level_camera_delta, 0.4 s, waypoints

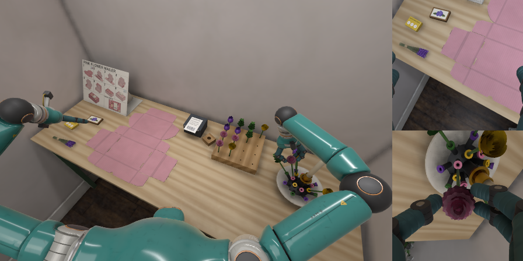R 396 674 405, 36 91 -19, 93 -35 10, 31, tips 0 -25 145, 12 22 146, -12 25 147. L -539 512 502, -17 77 62, 97 23 -1, 126, tips 0 75 145, 12 -74 147, -12 -74 147. Base. Camera 898, -1 76 64, 100 2 0

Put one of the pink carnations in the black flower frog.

R503512503500500499485t500502499i500498500m500497499 L500500500 B500500500
